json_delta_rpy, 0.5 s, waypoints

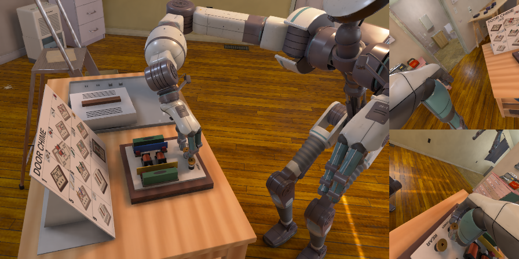R 646 -184 65, -1 -1 -100, 5 100 -1, 13, tips 21 41 153, 34 75 154, 9 74 154. L 617 291 294, 0 0 -100, -100 -9 0, 119, tips 22 14 152, 30 -130 154, 6 -130 154. Base. Camera 1180 470 732, -54 -62 -57, -78 63 5

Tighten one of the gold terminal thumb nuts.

{"right": {"position": {"x": -0.7, "y": 1.6, "z": -0.5}, "rotation": {"roll": 0.4, "pitch": -0.8, "yaw": -38.3}, "grip": 0.00, "thumb": {"thumb_x": 1.8, "thumb_y": 17.9, "thumb_z": -5.9}, "index": {"index_x": -1.0, "index_y": -6.0, "index_z": -2.0}, "middle": {"middle_x": -0.8, "middle_y": -8.8, "middle_z": -4.0}}, "left": {"position": {"x": 0.5, "y": 0.2, "z": -0.1}, "rotation": {"roll": 0.1, "pitch": 0.0, "yaw": 0.0}}}
